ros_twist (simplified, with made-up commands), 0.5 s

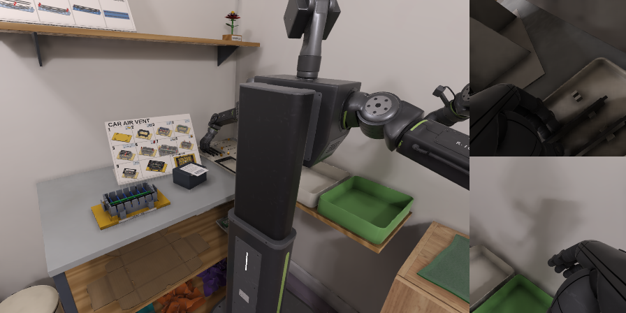R 324 -267 360, -11 51 -85, 98 18 -2, 81, tips 13 -10 103, 18 89 104, 3 90 105, -11 90 102, -24 88 86. L 241 717 19, 14 6 -99, 99 -9 14, 11, tips 12 -28 105, 20 -51 105, 5 -51 105, -8 -34 55, -18 -33 50. Base. Camera -626 -366 578, 66 64 -40, 70 -71 4

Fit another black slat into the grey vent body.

right_twist: {linear: {x: 0.000, y: 0.000, z: 0.000}, angular: {x: 0.00, y: 0.00, z: 0.00}}
right_gripper: {position: 0.081}
right_thumb: {thumb_x: 0.000, thumb_y: 0.000, thumb_z: 0.000}
right_index: {index_x: 0.000, index_y: 0.000, index_z: 0.000}
right_middle: {middle_x: 0.000, middle_y: 0.000, middle_z: 0.000}
right_ring: {ring_x: 0.000, ring_y: 0.000, ring_z: 0.000}
right_little: {little_x: 0.000, little_y: 0.000, little_z: 0.000}
left_twist: {linear: {x: 0.000, y: 0.000, z: 0.000}, angular: {x: 0.00, y: 0.00, z: 0.00}}
left_gripper: {position: 0.000}
left_thumb: {thumb_x: 0.000, thumb_y: -0.018, thumb_z: 0.000}
left_index: {index_x: -0.001, index_y: 0.014, index_z: -0.001}
left_middle: {middle_x: 0.000, middle_y: 0.014, middle_z: -0.001}
left_ring: {ring_x: 0.000, ring_y: 0.000, ring_z: 0.000}
left_little: {little_x: 0.000, little_y: 0.000, little_z: 0.000}
cmd_vel: {linear: {x: 0.000, y: 0.000}, angular: {z: 0.000}}
